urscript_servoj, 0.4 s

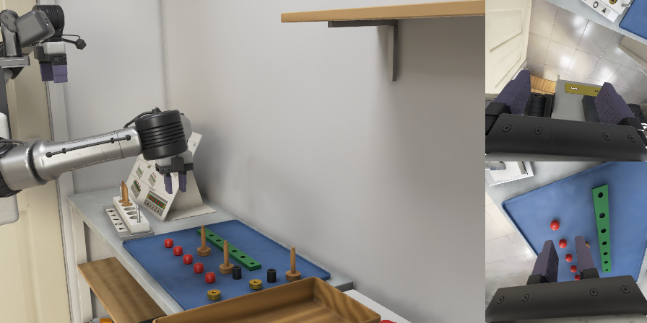R joints 107 45 -106 109 100 -83 -13, 499 -207 164, 0 0 -100, 96 -27 0, 28. L joints 132 38 -78 112 138 -109 86, 309 140 468, 0 0 -100, 0 -100 0, 94. Torso joints 291. Base. Camera -292 -1592 596, 58 78 -22, 80 -60 -3
servoj([1.8603, 0.7817, -1.8431, 1.8963, 1.7427, -1.4422, -0.2236]) # right
rq_move(180) # right
servoj([2.3068, 0.6591, -1.3577, 1.9538, 2.4037, -1.8955, 1.5066]) # left
rq_move(0) # left
set_torso([0.291])
set_base([0.000, 0.000, 0.0000])

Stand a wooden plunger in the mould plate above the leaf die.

servoj([1.8599, 0.9755, -1.9146, 1.8837, 1.6906, -1.4252, -0.4272]) # right
servoj([2.3080, 0.6584, -1.3575, 1.9512, 2.4044, -1.8980, 1.5057]) # left
set_torso([0.290])
